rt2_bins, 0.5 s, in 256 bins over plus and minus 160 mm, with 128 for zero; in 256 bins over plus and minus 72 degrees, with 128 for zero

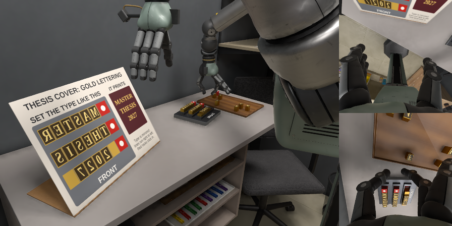R 422 -577 927, -6 0 -100, -100 4 6, 24, tips 0 -21 145, 23 100 131, 0 20 146, -23 102 129. L 408 51 1179, 0 0 -100, 0 -100 0, 126, tips 0 76 145, 23 -74 147, 0 -74 147, -23 -74 147. Base. Camera 147 613 1316, 35 -85 -39, -92 -38 1

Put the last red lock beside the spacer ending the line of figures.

0 123 45 126 128 129 144 206 128 128 128 128 129 127 128 128 128 128 128 128 128 128 128 128 128 128 0 128 128 128 128 128 128 128 128 128 128 128 128 128 128 128
